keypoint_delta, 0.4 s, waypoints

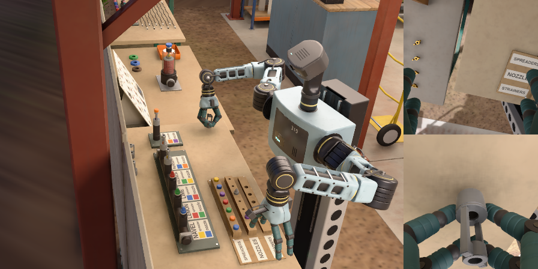R 94 1158 1904, 12 94 -32, 94 0 35, 20, tips 18 -18 128, 19 19 130, -19 4 125, -19 -5 125. L 234 950 978, 0 100 0, -45 0 89, 112, tips 19 66 131, 19 -66 131, -19 -66 131, -19 66 131. Base. Camera 2076, 2 54 84, 100 -5 0

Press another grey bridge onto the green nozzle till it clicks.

R482440432508500505481500491t501537476i500448449m500463462r500538462 L500500500501500500501500500 B500500500
